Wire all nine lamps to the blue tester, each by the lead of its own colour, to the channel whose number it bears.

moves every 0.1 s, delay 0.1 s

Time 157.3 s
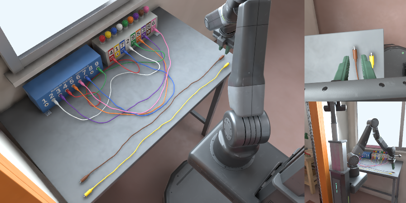C557 R586744478512598512570500429024e570612417

R500499499
R499505499
R498516499500499500500
R498523499
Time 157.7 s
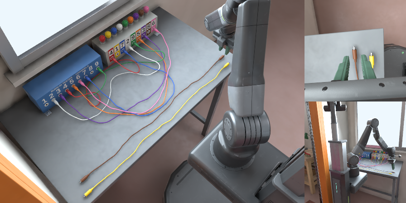C557 R586746478512598512570500429024e570612417

R499524499500499500500
R500519499
R500513499
R500507498
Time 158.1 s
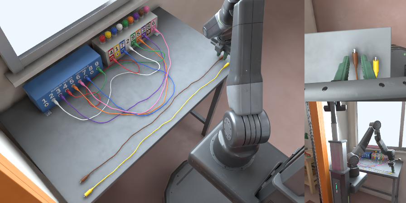C557 R586755478512599512571500430024e569618424

hold
hold
hold
R500499499500500500476
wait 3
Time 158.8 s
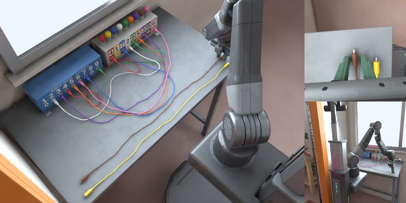C557 R586756478512599512571500430024e569619425

hold
hold
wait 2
R498494500501497500500
R495485502501493500500
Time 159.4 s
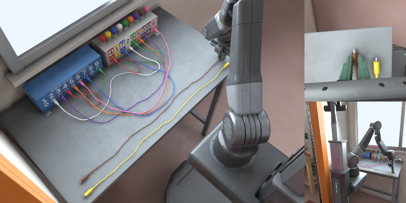C557 R586756478512599512571500430010e569619425

R490476504500488500500
R486470506500484500500
R481469509500482500500
R476470512500481500500
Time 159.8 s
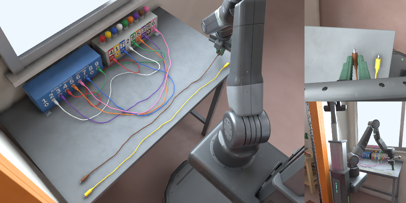C557 R582748480510598514582500442010e568614419

R471475514500481500500
R467481515500481500500
R463488516500481500500
R459494516500482500500
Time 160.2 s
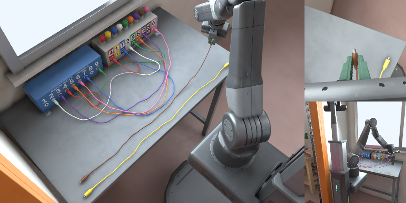C557 R570737486506598517595500467010e564611414

R456497516500482500500
R454499515500481500500
R453500513500481501500
R453501511500481501500
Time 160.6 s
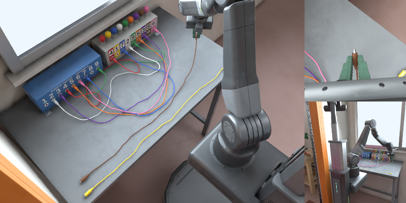C557 R552736493502598517600499495010e557614416

R453501511500481501500
R453502510500481500500
R455504509501482500500
R457505508501482500500
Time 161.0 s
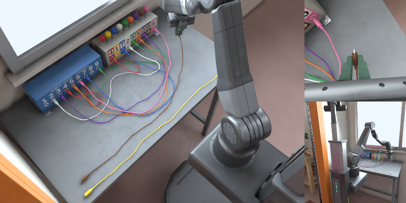C557 R532737499496599516597500523010e548619419

R461508508500481501500
R465511508500481501500
R470514508500481501500
R475515508500481500500
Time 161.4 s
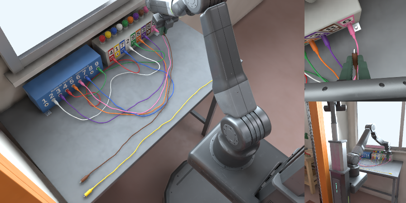C557 R513741503491599515586500552010e538628425

R481515507500483500500
R487513506500487500500
R492508504501492501500
R497503501
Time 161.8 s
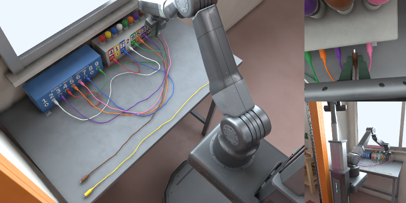C557 R506747506489599512573500569010e535633428

hold
hold
hold
hold
R499499501
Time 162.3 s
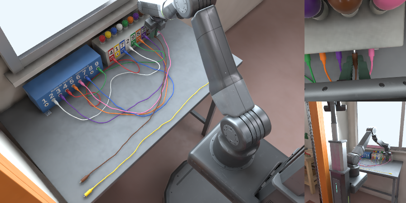C557 R505748507487598513571500571010e535634429

R497499503
R496499504
R495499504
R495499504
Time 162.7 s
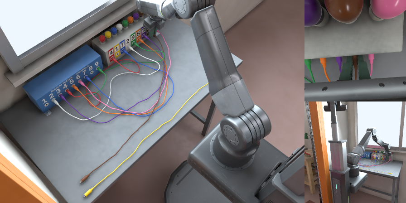C557 R503748508488598513571500571010e534635429

R494500505
R492500507500500500500
R491500509
R492500508
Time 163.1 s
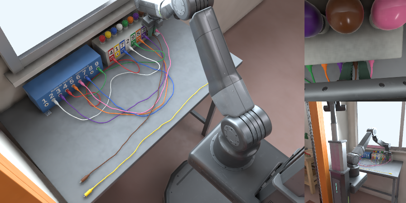C557 R502748510489599511571500570011e532638431

hold
hold
R498500502
R501499499
R501499498
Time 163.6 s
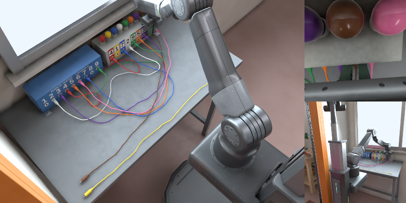C557 R502748510489599511571500571010e533638431

R501499498
hold
hold
R501499499500500500514
hold
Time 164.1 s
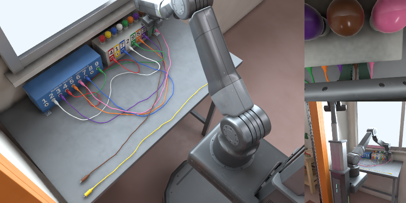C557 R502748510488599512571500570010e533637430

hold
hold
R500499499
hold
R500494495500498500500
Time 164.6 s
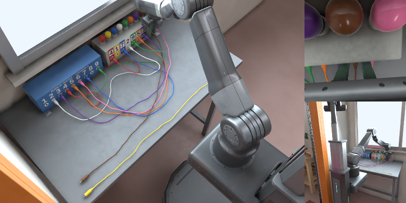C557 R502748510488599512571500570024e533637430

R500486489501495500500
R498479481501492500500
R495477471500489500500
R491480462500488500500
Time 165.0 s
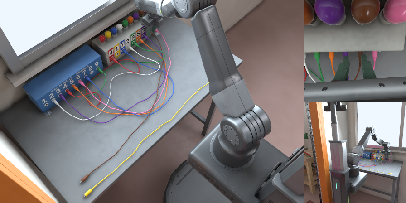C557 R502742504487598512565499576024e534632427

R487486455500488500500
R485491451500488500500
R484495448499487500500
R484498446499487500500
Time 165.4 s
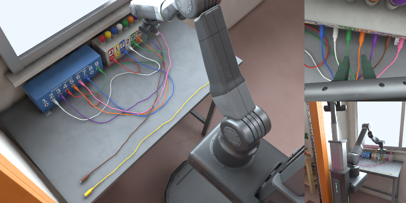C557 R496737485485598509549499587024e534622415

R483499446500487500500
R483500447500488500500
R483501447499488500500
R483501447499487500500
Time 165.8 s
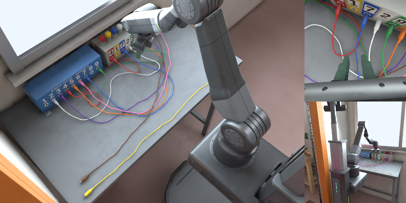C557 R488737462484599506532499595024e532615403

R482501447500487500500
R482501447500488500500
R482500447499488500500
R483500448499487500500
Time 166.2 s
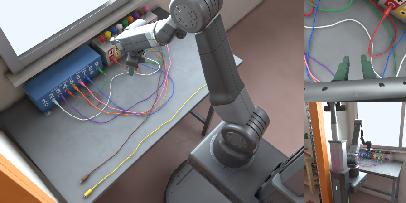C557 R480737440483599503514499599024e530611391

R483500448500487500500
R482500448500487501500
R482499448499488501500
R483499448499488500500
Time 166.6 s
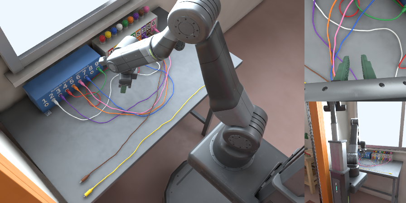C557 R472738418483599500495499600024e527609380

R482499447500487500500
R482500447500487500500
R483499448499488500500
R483499448499488500500
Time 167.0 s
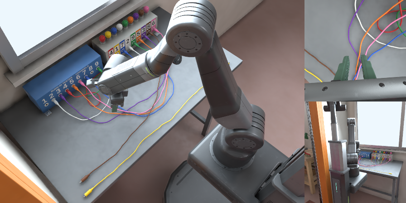C557 R463738392484599496475500597024e524608367

R482500448499487501500
R482500448500487501500
R482500449500488500500
R482501448499488500500
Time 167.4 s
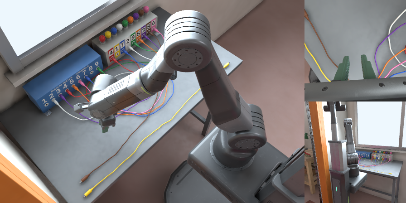C557 R455738373484599494459499591024e522609359

R483502448499487500500
R483503449499487500500
R484505451499487501500
R485507456500487501500
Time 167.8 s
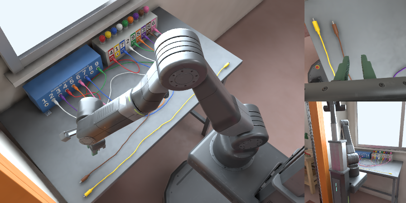C557 R447739351487599490443500582024e517612349

R487508461500488500500
R490509468499489500500
R492509477499491500500
R496506486500495500500
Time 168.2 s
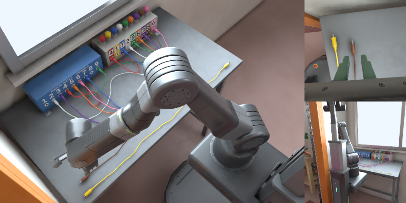C557 R442743335488599488429500571024e512616341

hold
R501499499
R501499501499500501500
hold
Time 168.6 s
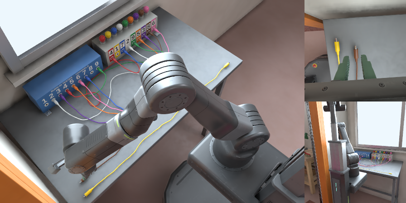C557 R441744332489599488427500569024e510618339

hold
R500510501500501500500
R500520501500503500500
R500525501
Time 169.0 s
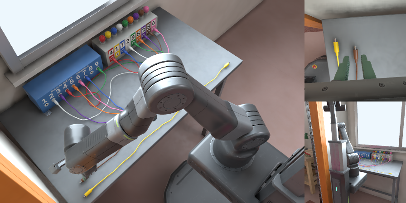C557 R441747333488598488428500570024e510619339

R501522500500502500500
R501516500500501500500
R501510500
hold
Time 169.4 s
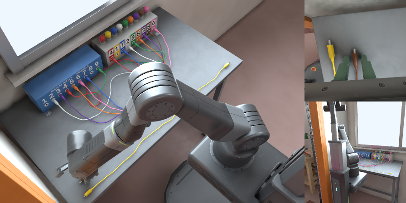C557 R440756332488599488430500571024e504624337

hold
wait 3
R502499502
hold
hold
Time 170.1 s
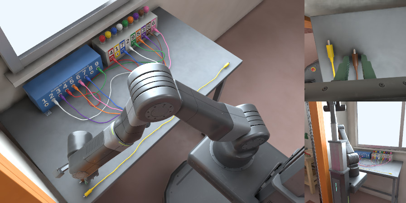C557 R441757333488599488430500571024e504624337

hold
R501500500500500500475
hold
hold
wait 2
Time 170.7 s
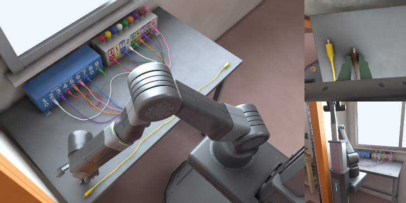C557 R441757333488599488430500571011e504624337

hold
R501498501500501500500
R503490506500505500500
R506479514500509500500
R508471522500514501500
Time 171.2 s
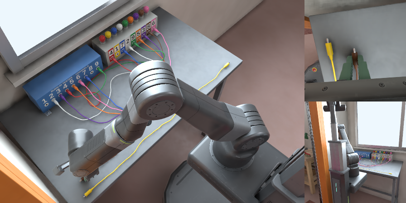C557 R441754335488599489433500575010e505623338

R508469529500517500500
R506469537500519500500
R505472544500519500500
R504479549500519500500
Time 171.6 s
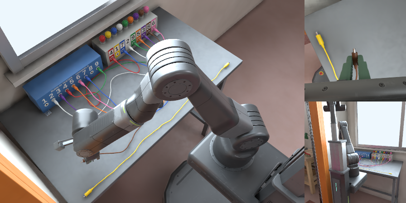C557 R444741348484598492454500589010e513615345

R503486552501519500500
R501491554501519500500
R501495555501519500500
R500498556500519500500
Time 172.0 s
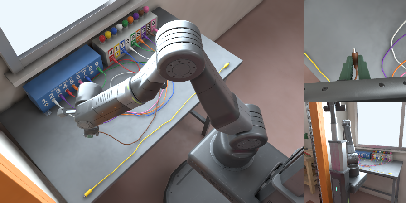C557 R445736374483598497485500599010e517611357

R500499556500519500500
R499499556501519500500
R499499555501518500500
R499499555500518500500
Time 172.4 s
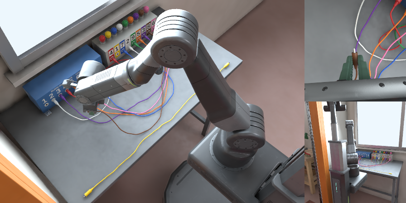C557 R444736395483599502509500600010e516613365

R499499555500519500500
R498500555501519500500
R498503554501519500500
R499506551501519500500
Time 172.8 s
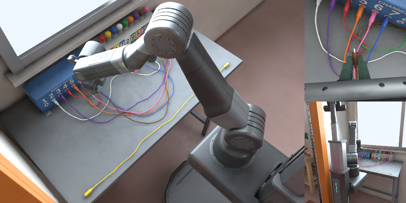C557 R444736418484599506536500593010e513617376

R499510548501519500500
R499517542501519501500
R499523535500518501500
R499521524500515500500
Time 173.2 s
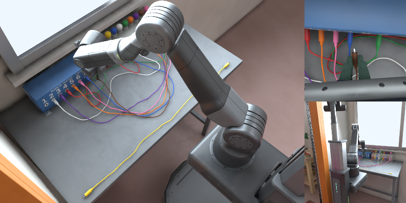C557 R443742438487599511561500579010e508624387

R499516515501511500500
R500508507
hold
hold
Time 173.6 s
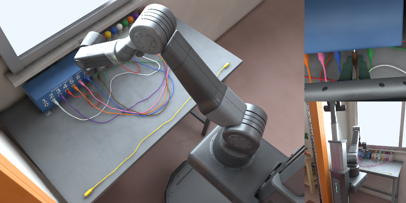C557 R442748444488598513571499571010e504630392

hold
R499499500
R497499502
R496499503499501500500
R495499505
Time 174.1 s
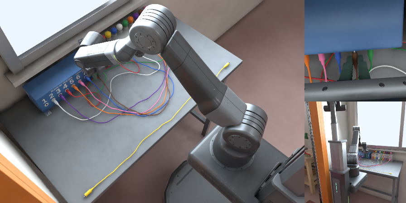C557 R442748444488598513571499571010e504631392

R495499505500500501500
R495499506
R493499508
R492499509
